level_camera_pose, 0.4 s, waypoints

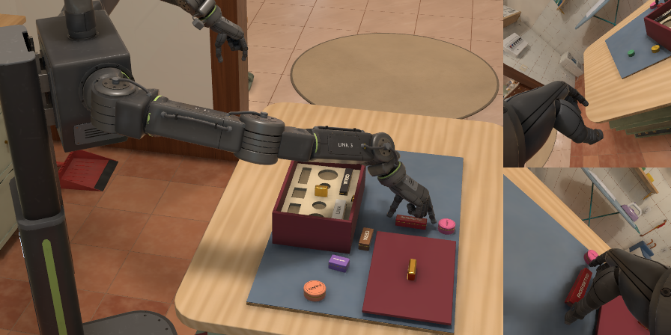R 350 1146 1552, 0 100 0, 96 0 -27, 61, tips 13 -11 103, 13 89 104, 5 36 62, -9 34 55, -18 33 50. L -68 969 2039, 0 100 0, -99 0 -12, 32, tips 13 -8 104, 12 -70 106, 5 -37 62, -9 -34 55, -18 -33 50. Base. Camera 1180, -1 54 84, 100 2 0
R587786638500600500596500473061t500500500i500500500m500500500r500500500l500500500 L483742760500600500401500488032t500500500i500500500m500500500r500500500l500500500 B500500500

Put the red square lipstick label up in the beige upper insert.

R587788638500600500596500473060 Lt500501500r500500499
